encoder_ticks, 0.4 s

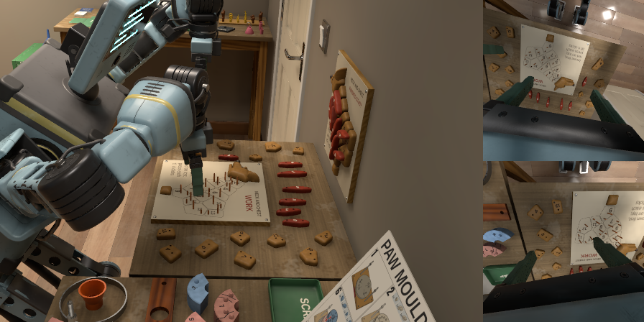R joints 162 51 -94 116 120 -95 55, 423 -207 164, 7 9 -99, -22 97 7, 110. L joints 165 14 -84 81 128 -109 75, 430 36 280, 0 0 -100, 0 100 0, 110. Torso joints 280. Camera 465 -1131 695, 6 88 -47, 100 -4 6
3892,2628,975,3370,3418,967,2674,110,3925,2209,1087,2968,3503,806,2904,110,280

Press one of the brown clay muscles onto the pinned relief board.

3900,2607,958,3362,3444,924,2731,110,3925,2209,1087,2968,3503,806,2904,110,280
